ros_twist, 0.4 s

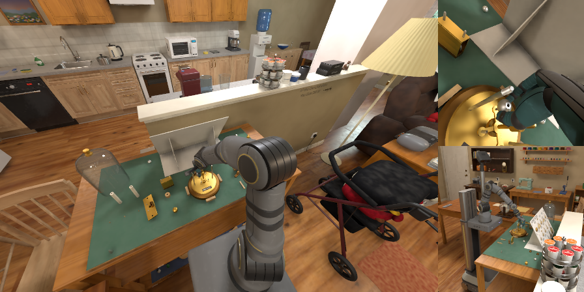R 473 60 101, -12 1 -99, 99 7 -12, 9, tips 13 24 104, 13 54 105, 5 38 52. Base. Camera 17 128 709, 68 -27 -68, -37 -93 0

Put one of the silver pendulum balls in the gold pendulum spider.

twist: {linear: {x: 0.002, y: 0.000, z: -0.006}, angular: {x: 0.00, y: 0.00, z: 0.00}}
gripper: {position: 0.000}
thumb: {thumb_x: 0.000, thumb_y: 0.000, thumb_z: 0.000}
index: {index_x: 0.000, index_y: 0.000, index_z: 0.000}
middle: {middle_x: 0.000, middle_y: 0.000, middle_z: 0.000}
cmd_vel: {linear: {x: 0.000, y: 0.000}, angular: {z: 0.000}}
